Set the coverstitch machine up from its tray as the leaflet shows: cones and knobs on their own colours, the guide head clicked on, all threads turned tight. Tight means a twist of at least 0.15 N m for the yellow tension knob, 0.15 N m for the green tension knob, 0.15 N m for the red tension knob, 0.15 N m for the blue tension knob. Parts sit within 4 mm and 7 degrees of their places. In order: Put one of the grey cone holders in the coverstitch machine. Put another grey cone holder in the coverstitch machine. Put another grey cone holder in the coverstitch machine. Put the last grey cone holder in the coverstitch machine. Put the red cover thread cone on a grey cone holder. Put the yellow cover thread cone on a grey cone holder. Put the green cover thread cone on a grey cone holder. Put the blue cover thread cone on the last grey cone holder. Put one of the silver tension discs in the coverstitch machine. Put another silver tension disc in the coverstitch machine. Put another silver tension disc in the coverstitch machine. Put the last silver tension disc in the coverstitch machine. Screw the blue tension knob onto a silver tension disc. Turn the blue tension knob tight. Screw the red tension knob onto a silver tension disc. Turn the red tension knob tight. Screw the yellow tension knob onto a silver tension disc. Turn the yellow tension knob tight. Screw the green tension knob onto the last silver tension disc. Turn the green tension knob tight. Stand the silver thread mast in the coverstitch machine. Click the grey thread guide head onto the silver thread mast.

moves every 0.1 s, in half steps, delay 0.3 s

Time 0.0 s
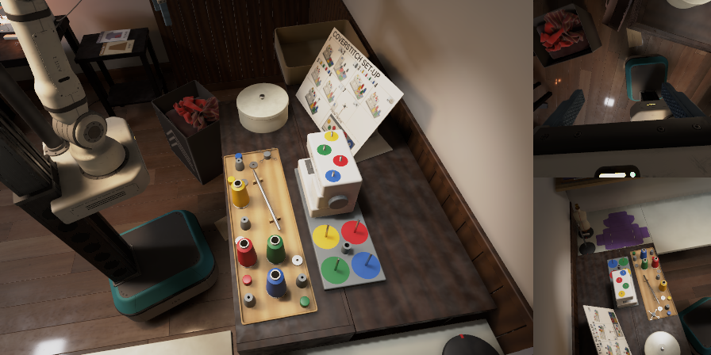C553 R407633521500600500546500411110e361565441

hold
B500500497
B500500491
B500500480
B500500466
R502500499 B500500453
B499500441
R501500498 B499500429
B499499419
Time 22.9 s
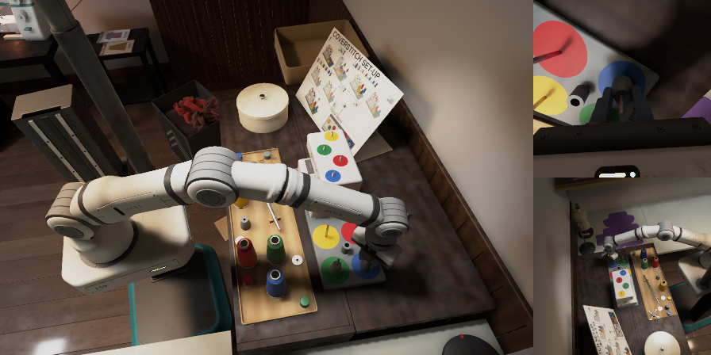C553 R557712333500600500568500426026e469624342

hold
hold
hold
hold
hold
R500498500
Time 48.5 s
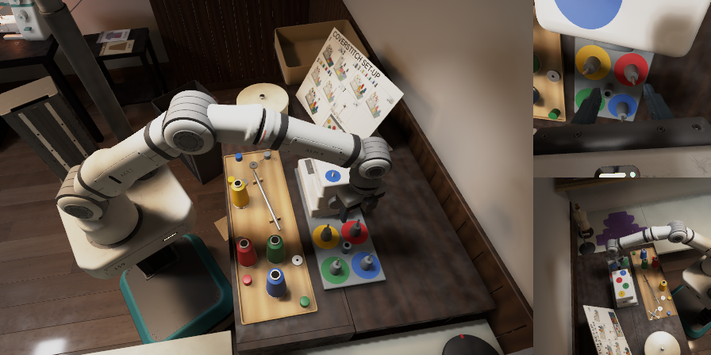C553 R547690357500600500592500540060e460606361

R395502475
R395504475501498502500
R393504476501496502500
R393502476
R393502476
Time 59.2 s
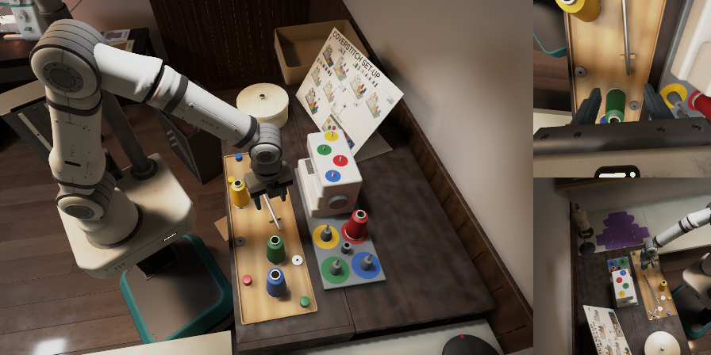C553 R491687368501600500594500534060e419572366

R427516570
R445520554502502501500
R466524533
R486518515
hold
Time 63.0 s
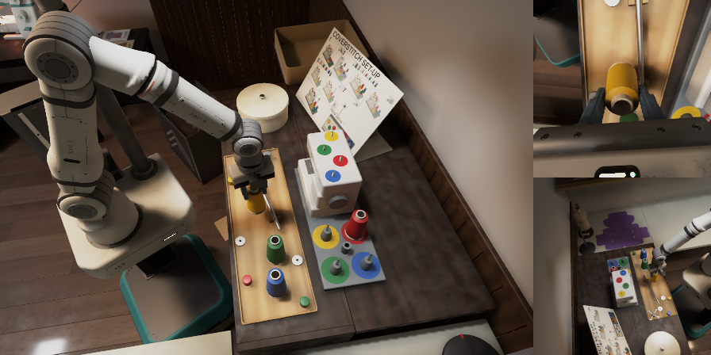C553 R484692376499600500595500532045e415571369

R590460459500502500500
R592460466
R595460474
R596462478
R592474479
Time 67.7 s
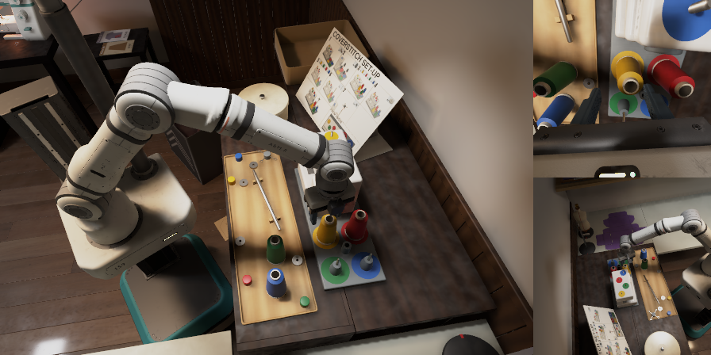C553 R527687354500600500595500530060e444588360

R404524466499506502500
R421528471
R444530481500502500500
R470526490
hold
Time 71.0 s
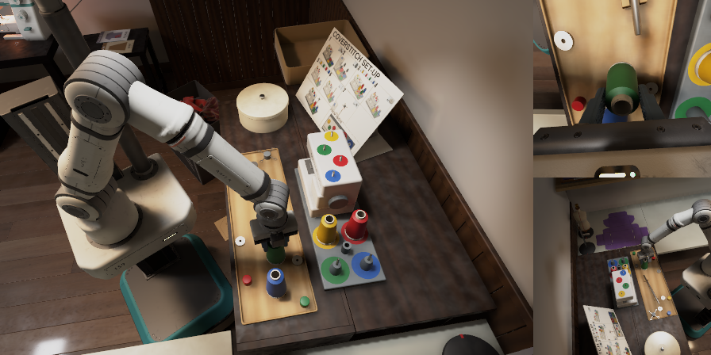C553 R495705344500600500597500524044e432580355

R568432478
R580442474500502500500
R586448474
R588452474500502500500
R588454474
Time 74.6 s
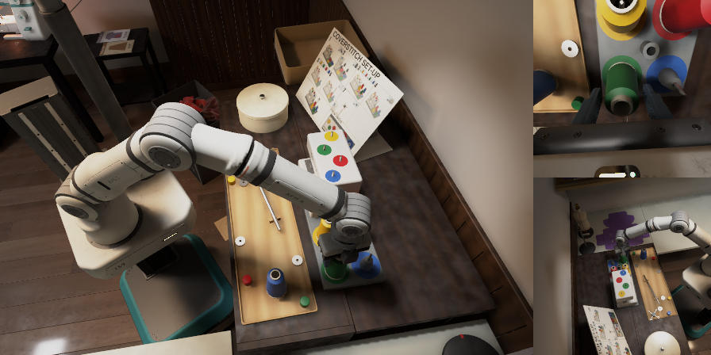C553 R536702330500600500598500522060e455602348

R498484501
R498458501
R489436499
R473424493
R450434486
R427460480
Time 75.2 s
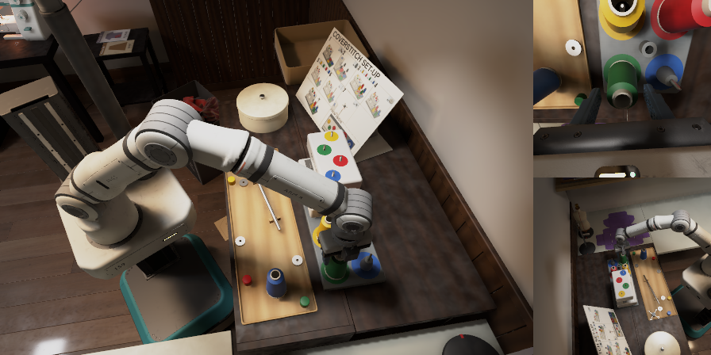C553 R535696330500600500598500522060e453600348

R410488477
R400506473
R396516473
R396524473
R412528476
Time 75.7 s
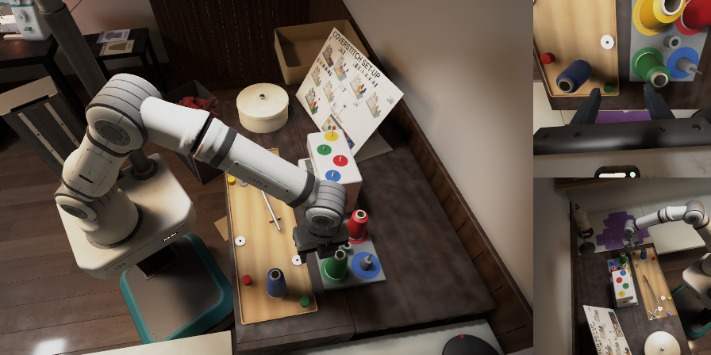C553 R518685326500600500598500522060e439586348

R439530483
R468526491
R489514497
R498502499
hold
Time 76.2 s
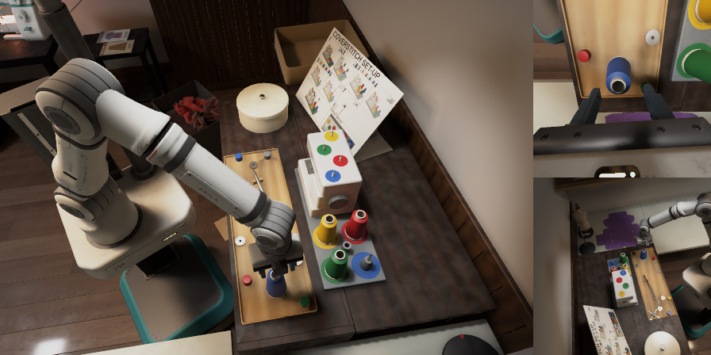C553 R496692321500600500598500522060e426578347

hold
R500514500
R501530502
R500546500
R500552500
R500544500
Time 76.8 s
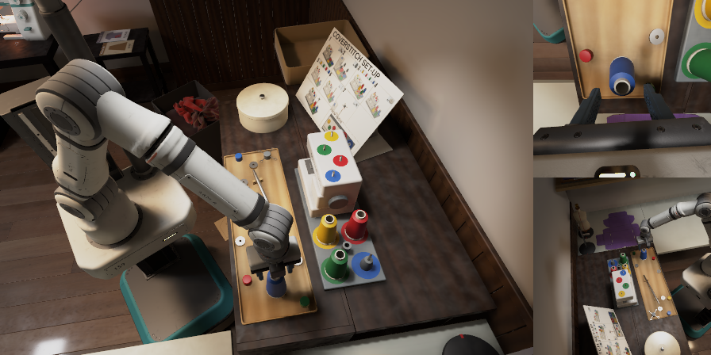C553 R495694320500600500598500522060e427578346

R500530500
R500514500
hold
hold
R500498500500500500495
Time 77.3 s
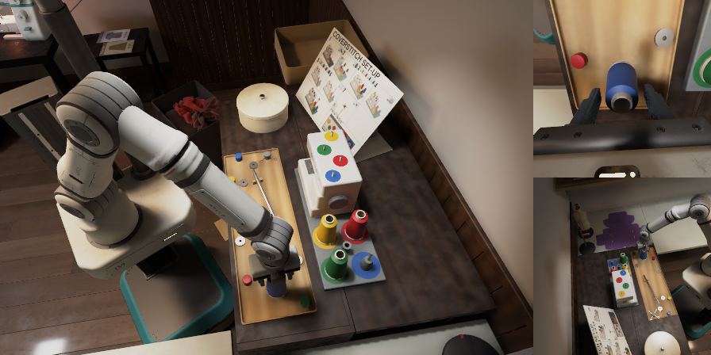C553 R495705320500600500598500522060e432582344

hold
R500500500
R500500500500500500495
hold
R500500500500500500495
hold
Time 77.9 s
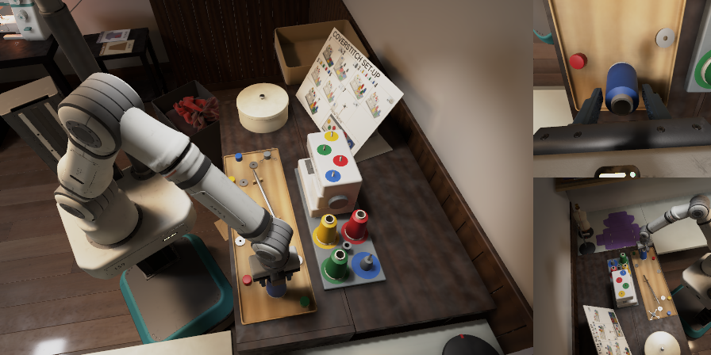C553 R495706320500600500598500522052e433583344

R500500500500500500495
hold
R500498500500500500495
hold
R500498500500500500495
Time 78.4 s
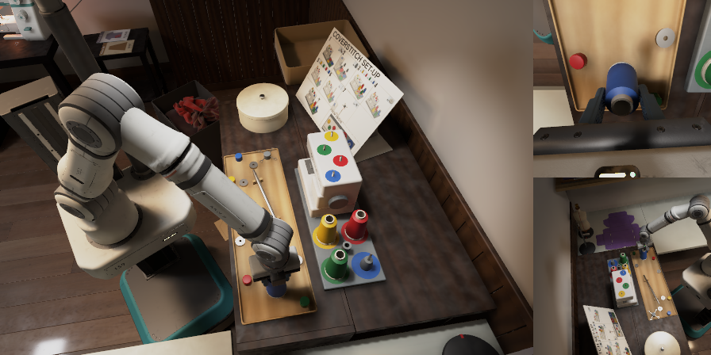C553 R495706320500600500598500522044e433583344

R500494500
R500472500
R498442501
R498414501
R501396502
R507394502
R518400505
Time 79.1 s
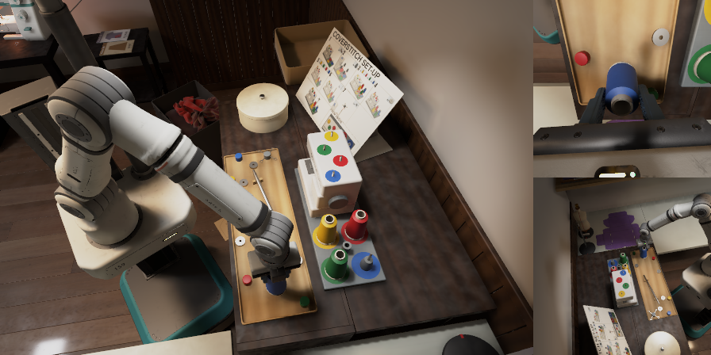C553 R495698320500600500598500522044e430580345

R538418508
R558438512
R578462518
R594478522
R604490526
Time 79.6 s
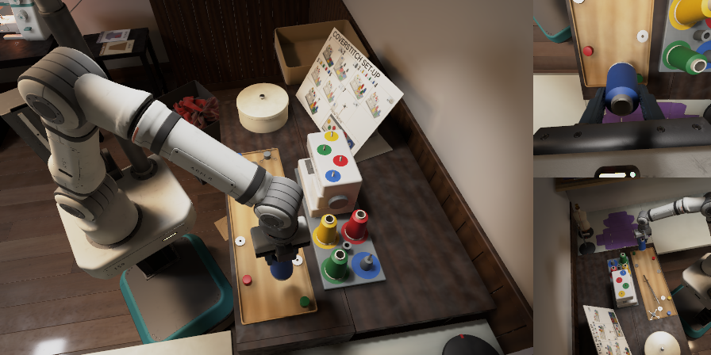C553 R501673321500600500598500521044e421575349

R607494524
R610496526
R609496524
R610500526
R605506523
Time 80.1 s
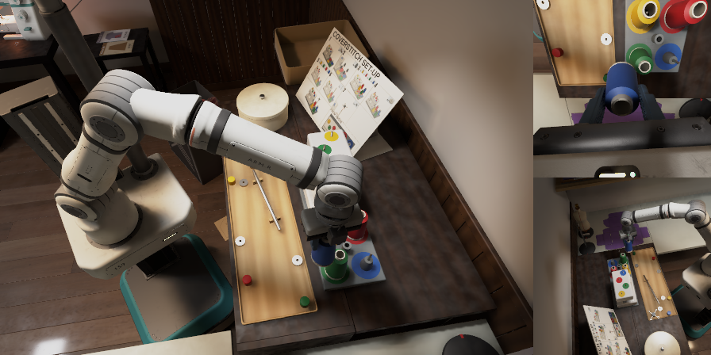C553 R527668327499600500598501522044e438585349

R588524522
R567542516
R540552509
R518550503
R504530501
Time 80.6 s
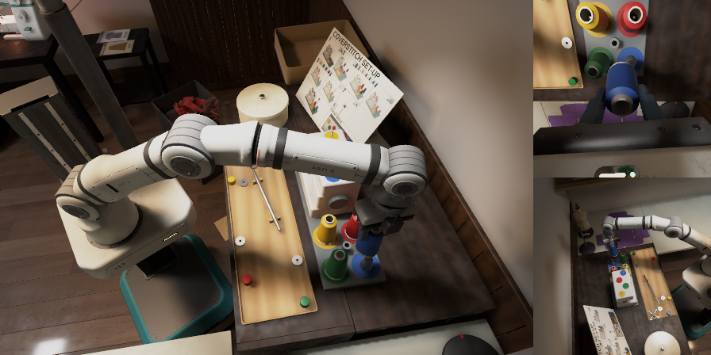C553 R553671333499600500598501521044e461609349

hold
hold
hold
hold
R499506498
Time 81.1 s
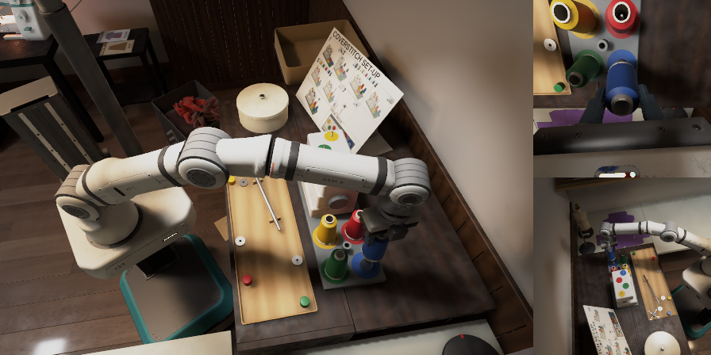C553 R557680333499600500598501522044e466618349

R499514498
R499524498
R500532500
R498546501
R500554500
R500558500
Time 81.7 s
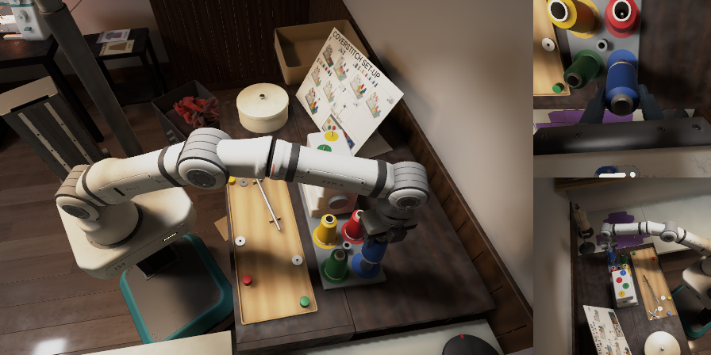C553 R557683333500600500598500522044e466618349

R500556500
R498546501
R498530501
R500516500
R501508502
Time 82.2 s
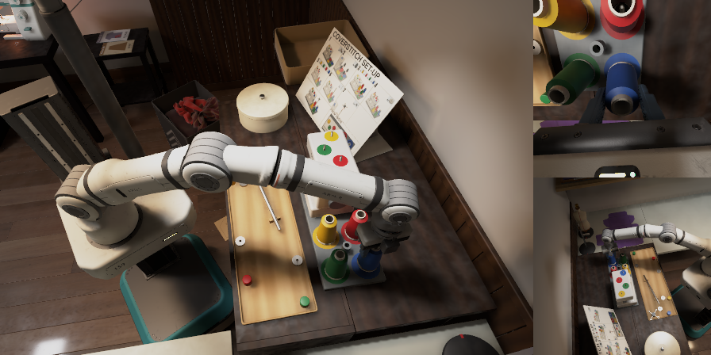C553 R557697333499600500598501522044e467621349

hold
hold
hold
R500502500500498500516
hold
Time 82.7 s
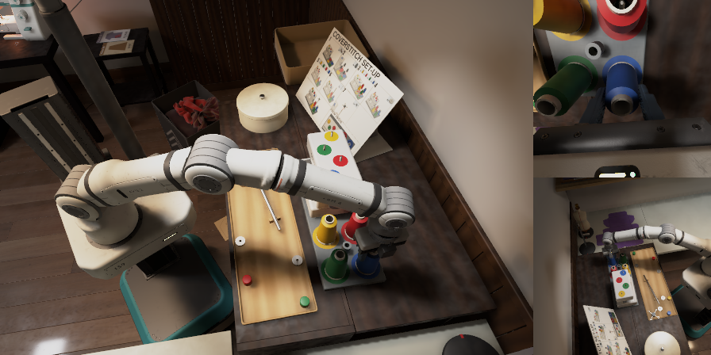C553 R557702333500600500598500522044e468622349

R500502500500500500500
R500500500
hold
hold
hold
hold
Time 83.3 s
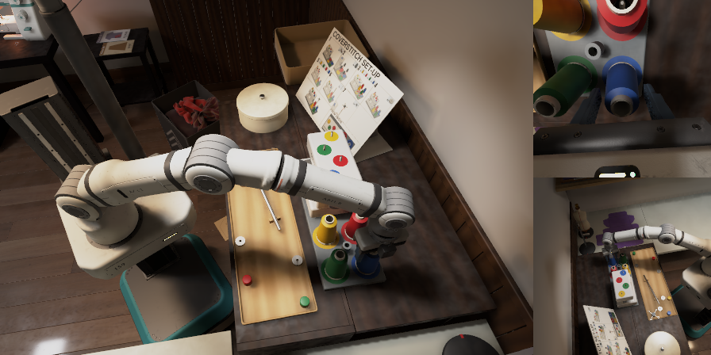C553 R557702333499600500598501522060e468623349

R500494500
R498474501
R496450499500502500500
R484430501500510500500
R468424503500520500500
R448438507500536500500
R428460509500550500500
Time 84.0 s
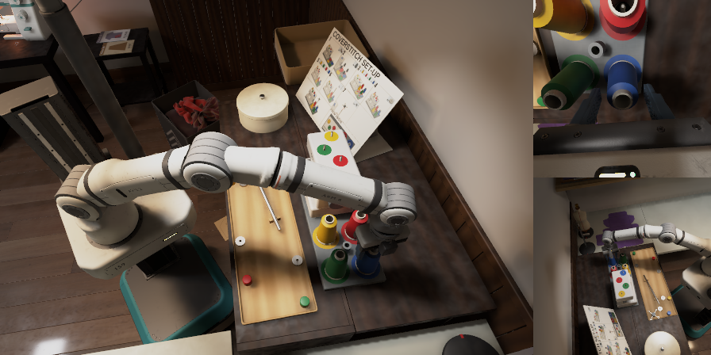C553 R557697333500600500598500522060e467620349

R411484510500566500500
R401500511500578500500
R399508511501582502500
R401514511501584502500
R407526511501582502500
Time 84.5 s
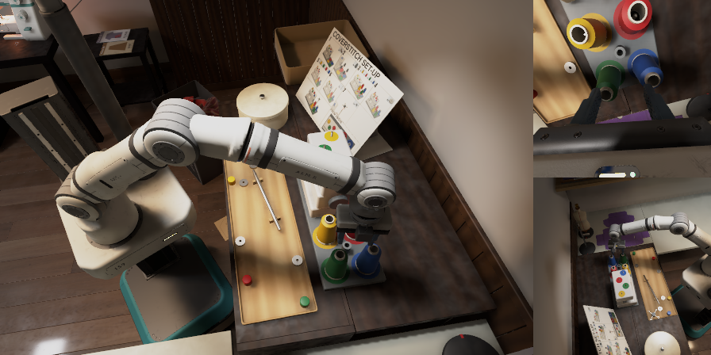C553 R541684335500600500599500484060e453599351

R417538510500578500500
R440556508500570500500
R459572504501564502500
R478588502501556502500
R490594501500546500500
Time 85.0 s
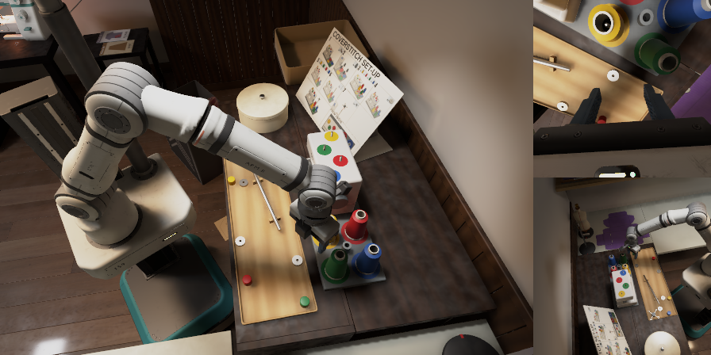C553 R516689339500600500561500421060e437584354

R498580501500528500500
R500560500
R500532500
hold
hold
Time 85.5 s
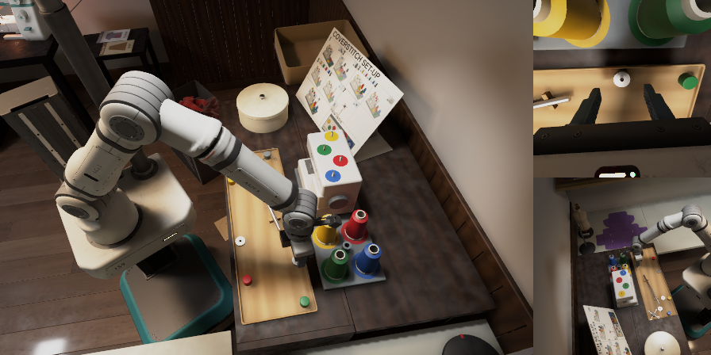C553 R510711339500600500519500402060e444589352

hold
R500510500500500500495
R500522500
R500528500
R500528500500500500495
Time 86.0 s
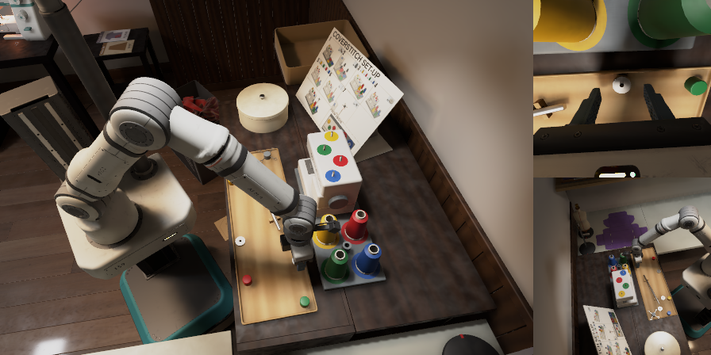C553 R510715339500600500519500402060e446591352

R500522500
R500512500500500500495
R500504500
R500500500500500500497
hold
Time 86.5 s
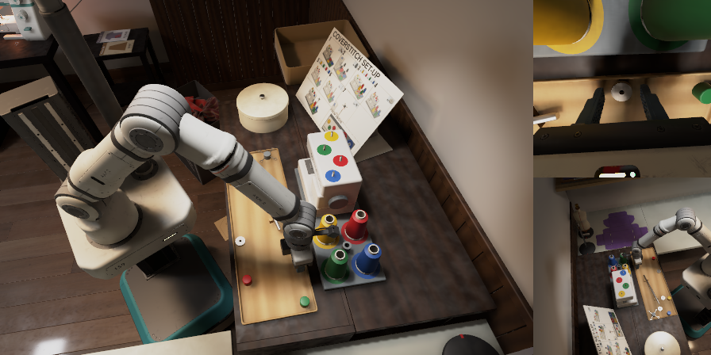C553 R510721339500600500519500402050e449594351

hold
R500500500500500500495
hold
R498500501500500500495
hold
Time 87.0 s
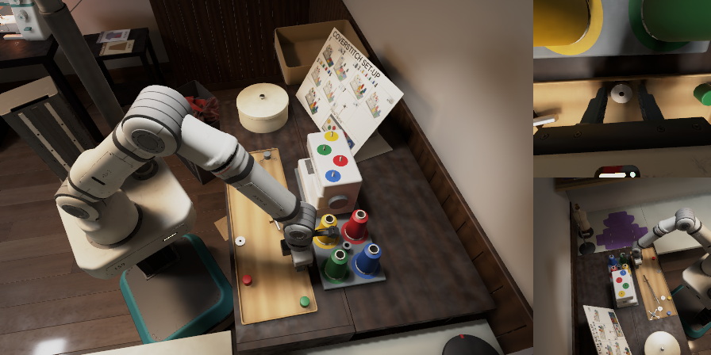C553 R510722339500600500519500402042e449595351

R500500500500500500495
hold
R500500500500500500495
hold
R500484500500500500495
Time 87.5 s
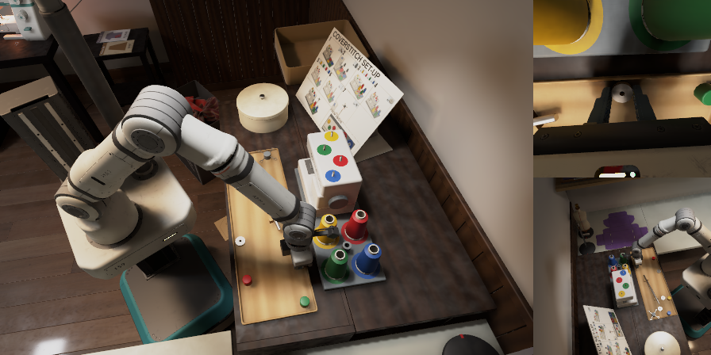C553 R510722339500600500519500402029e449595351

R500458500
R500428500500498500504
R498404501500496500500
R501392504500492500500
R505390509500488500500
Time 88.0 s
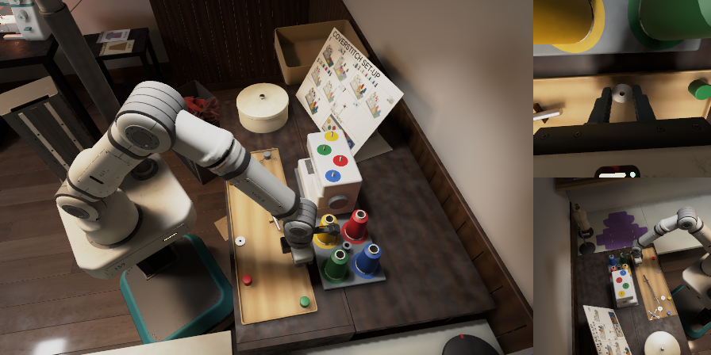C553 R510716339500600500519500402029e447593352

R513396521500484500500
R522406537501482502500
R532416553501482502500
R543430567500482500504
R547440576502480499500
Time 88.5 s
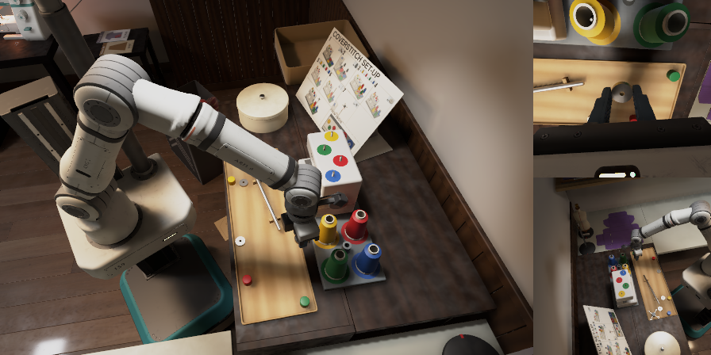C553 R512689342500600500529500404029e435582355

R549444581502480499500
R550446583500482500500
R550448585500484500500
R549460579500486500500
R544478570502490499500
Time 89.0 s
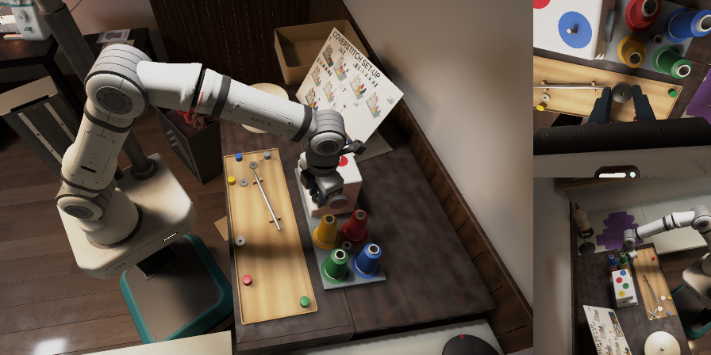C553 R524671361500600500545500411029e436582362

R532502553502494499500
R517524530
R505530511
R501516502
R500504500
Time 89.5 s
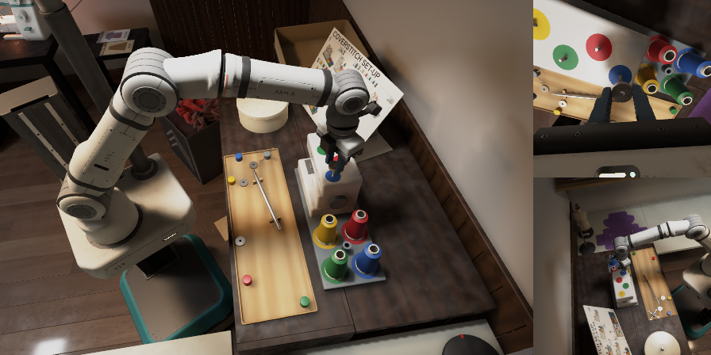C553 R535665379499600500554500416029e444589370

hold
hold
R499506498
R498512499
R498518501
R500522500
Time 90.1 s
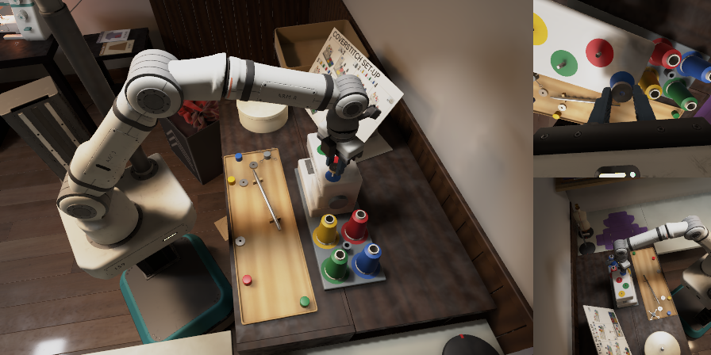C553 R536668380500600500554501416029e446590371

R500524500
R500522500
R500516500
R500510500
hold
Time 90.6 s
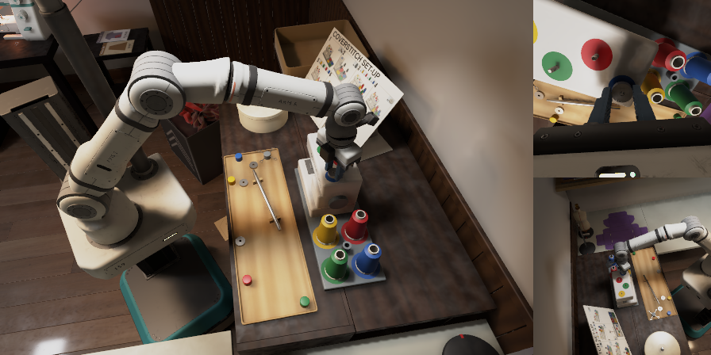C553 R536674379499600500554501416029e447591371

hold
R500500500500498500513
hold
hold
hold
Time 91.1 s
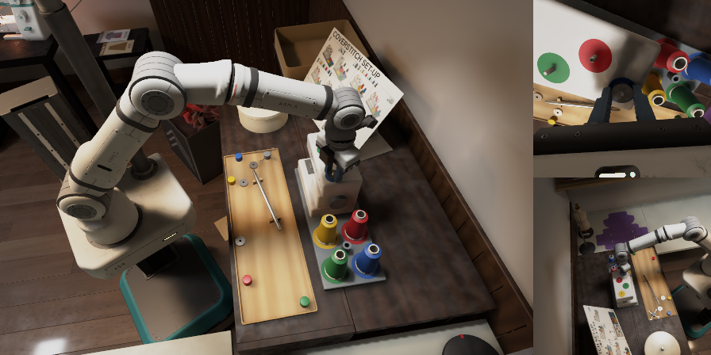C553 R536676379500600500554500416029e447591371

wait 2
R500494500
R498474499
R493454498
R477452492500502500500
R458468485500504500500
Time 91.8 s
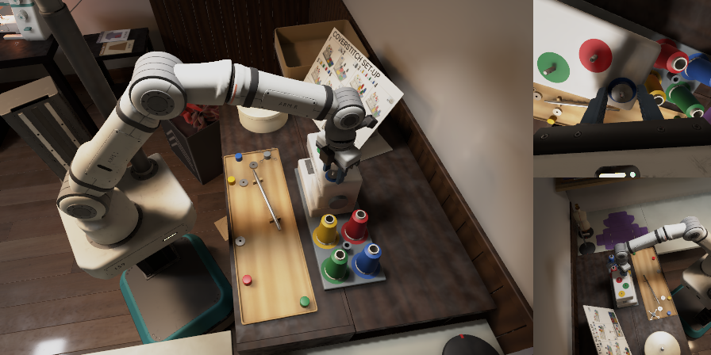C553 R536675379500600500554500416042e447591371

R439498476500508500500
R424524470500512500500
R417544466498514501500
R413552467498516501500
R413554467500516500500
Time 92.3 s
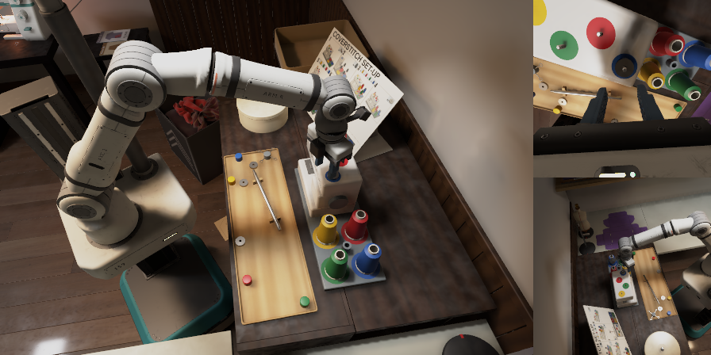C553 R527668377500600500552500414042e438584370

R413554467500518500500
R413556467501518502500
R415556467501518502500
R415554467500518500500
R413554467500518500500
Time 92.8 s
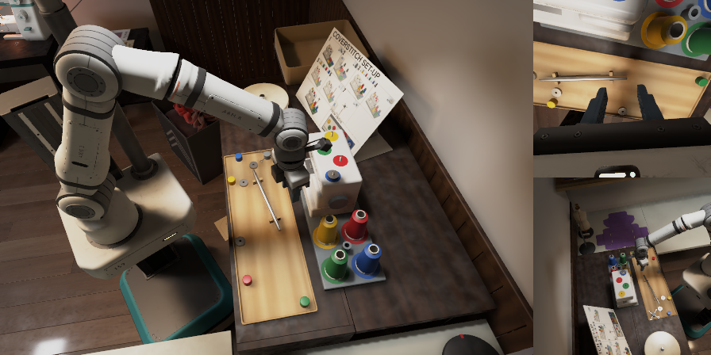C553 R504681368500600500539500408042e424575366

R416558469500518500500
R420562470498516501500
R429568473499512502500
R444572479501510502500
R467568487
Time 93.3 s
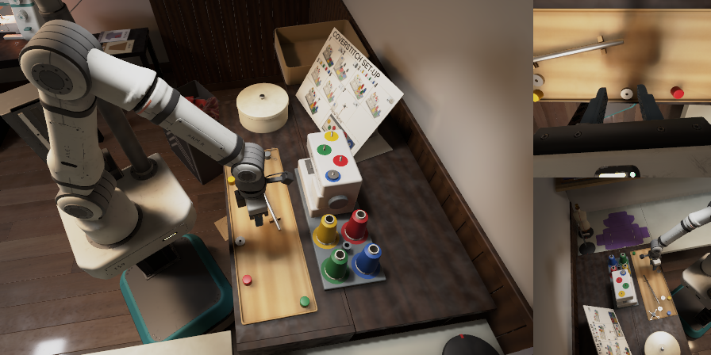C553 R481696360500600500523500403042e416571363

R486556496
R496532499
hold
hold
hold
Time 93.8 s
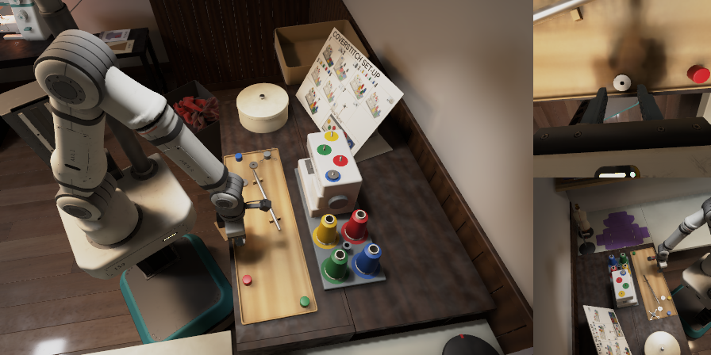C553 R469714356500600500515500401042e423575360

R502510499
R500522500
R500528500
R500528500
R500520500
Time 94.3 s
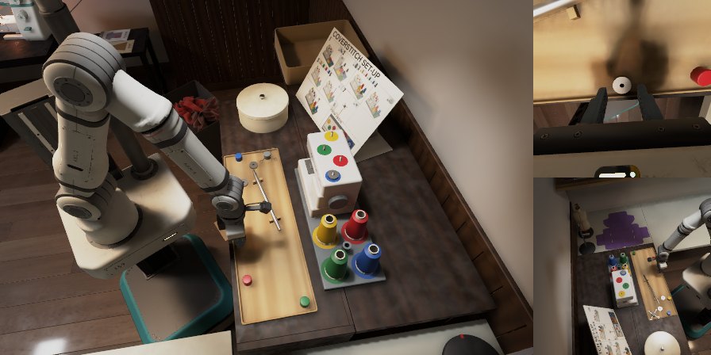C553 R469716356500600500515500401042e425576360

R500512500
hold
R500502500
hold
hold
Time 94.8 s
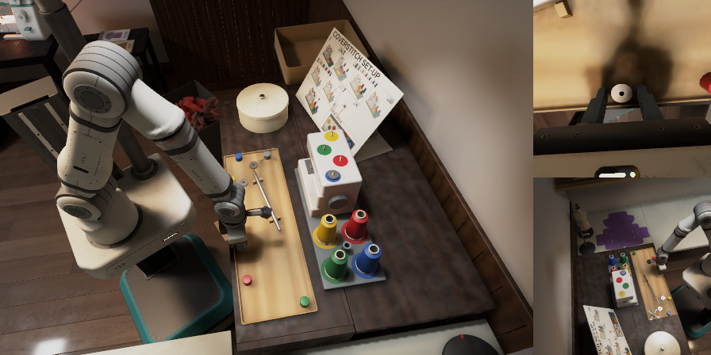C553 R469722356500600500515500401042e430579359

R500500500500500500495
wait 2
R500498500500500500495
R500498500500500500495
R500500500500500500495
R500500500500500500495
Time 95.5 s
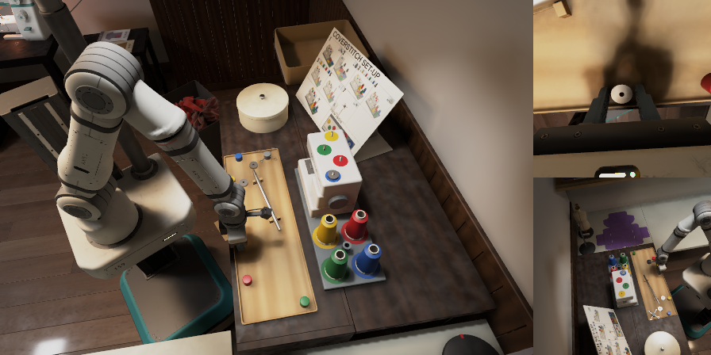C553 R469722356499600500515500401037e431579359

R500500500500500500495
hold
R500500500500500500495
R500496500
R500472500500500500504
R502442501
R511416507
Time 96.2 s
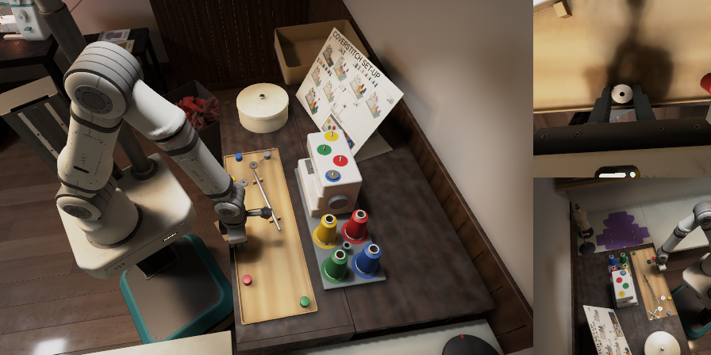C553 R469722355499600500515500401029e431579359

R525404515500496500500
R545406524500492500500
R562418532500490500500
R577432540500490500500
R584440544500490500500
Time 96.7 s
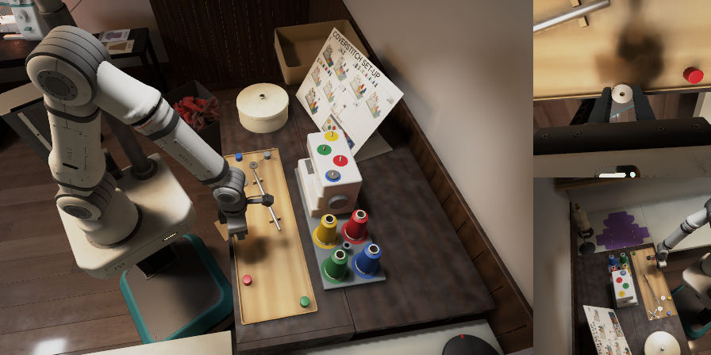C553 R471706357500600500516500401029e418572362

R586444545500488500500
R587444547500486500500
R589446547500486500500
R589446547502488499500
R588446545502488499500
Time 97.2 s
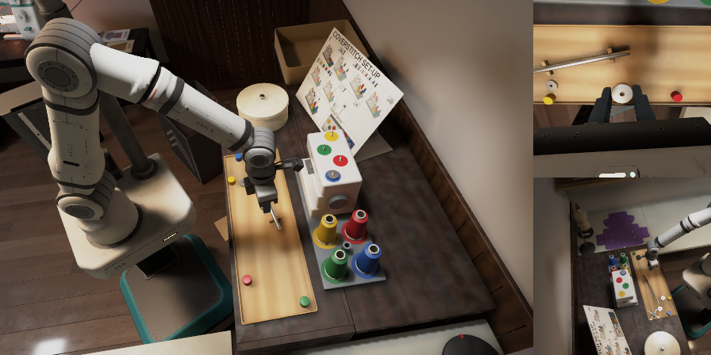C553 R492687367499600500526500403029e418572366

R586444545499488498500
R587444547499488498500
R587446547502488499500
R588450545502490499500
R586456543500490500500
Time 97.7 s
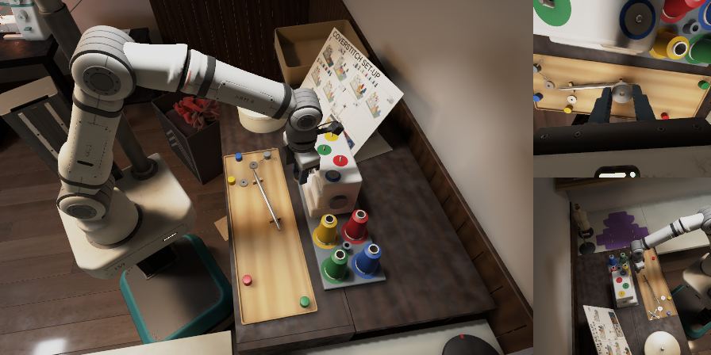C553 R515672379499600499537500407029e430579370

R574480539499492498500
R557510531
R535536519
R515546508
R504532501500498500500
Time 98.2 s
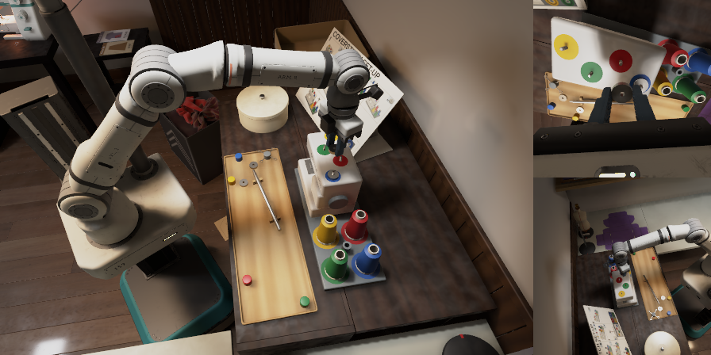C553 R538661390499600500546500411029e447592376

hold
hold
hold
hold
R500504500
